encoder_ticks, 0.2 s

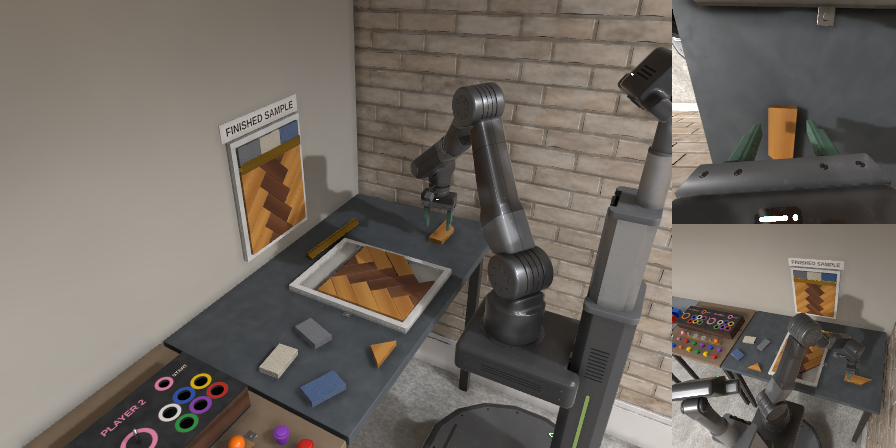R joints 35 38 90 0 51 -131, 412 -330 66, 0 0 -100, 100 9 0, 64. Torso joints 407. Base. Camera -152 1126 946, 49 -72 -49, -84 -54 -5
2451,2486,3076,2049,2632,561,64,407,0,0,2048

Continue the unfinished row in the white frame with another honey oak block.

2491,2521,3037,2048,2634,592,64,407,0,0,2048
